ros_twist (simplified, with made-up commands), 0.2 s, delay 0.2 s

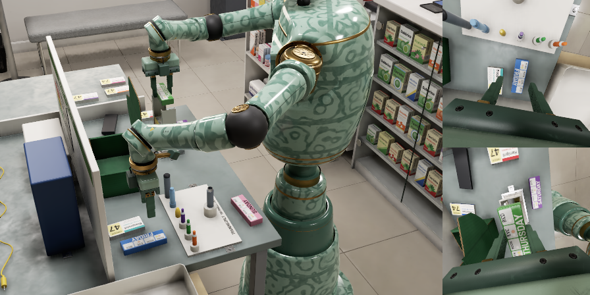R 475 -14 207, 0 -1 -100, -88 -48 0, 39. L 411 454 119, -1 -1 -100, -46 89 0, 54. Base. Camera 81 1521 1023, 11 -83 -55, -99 -13 1

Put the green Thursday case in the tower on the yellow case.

right_twist: {linear: {x: 0.000, y: 0.000, z: 0.000}, angular: {x: 0.00, y: 0.00, z: 0.00}}
right_gripper: {position: 0.029}
left_twist: {linear: {x: 0.007, y: 0.014, z: -0.024}, angular: {x: 0.00, y: 0.00, z: 0.00}}
left_gripper: {position: 0.054}
cmd_vel: {linear: {x: 0.000, y: 0.000}, angular: {z: 0.00}}
